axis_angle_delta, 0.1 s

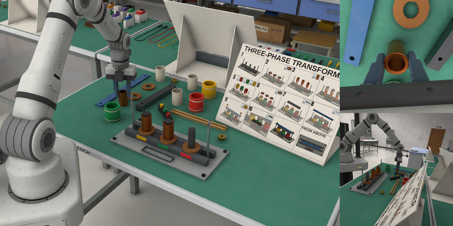R 366 480 851, 0 0 -100, 93 -37 0, 36. Base. Camera 211 -916 1620, 20 83 -52, 97 -24 0

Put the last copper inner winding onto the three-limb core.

position: 0.6 -1.4 3.0; rotation: -0.01 0.01 1.00 0.5; gripper: 2.6
